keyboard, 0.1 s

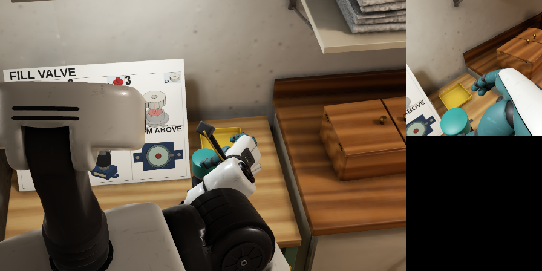R 38 952 891, -43 70 56, 76 -4 65, 73, tips 15 5 125, 24 93 126, 6 92 125, -10 40 66, -21 39 59. Base. Camera 1187, 0 71 70, 100 0 0

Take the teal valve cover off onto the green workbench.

> d1 f1 s1 z8
